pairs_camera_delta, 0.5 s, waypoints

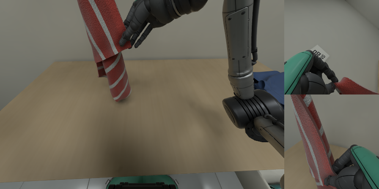R -53 -153 261, -68 56 47, -24 -78 58, 0, tips 14 39 126, 19 53 126, 4 51 127, -12 47 122, -27 49 109. L -129 -346 109, 54 13 83, -69 63 35, 0, tips 8 -43 122, 19 -50 124, 7 -45 63, -10 -43 56, -22 -42 51. Base. Head 0 35. Camera 1196, 0 -66 -75

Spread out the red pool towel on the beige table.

R: position x=+42 y=-15 z=-17 rotation rx=+7.3 ry=+5.1 rz=-4.4 thumb thumb_x=+3 thumb_y=+25 thumb_z=-9 index index_x=+0 index_y=-15 index_z=-5 middle middle_x=+0 middle_y=-8 middle_z=-4 ring ring_x=+0 ring_y=+0 ring_z=+0 little little_x=+0 little_y=+1 little_z=+0 | L: position x=+0 y=+0 z=+0 rotation rx=-0.5 ry=-5.9 rz=-5.9 thumb thumb_x=+9 thumb_y=-16 thumb_z=-7 index index_x=+1 index_y=+15 index_z=-8 middle middle_x=+0 middle_y=+0 middle_z=+0 ring ring_x=+0 ring_y=+0 ring_z=+0 little little_x=+0 little_y=+0 little_z=+0 | base forward=+0 left=+0 turn_left=+0.0
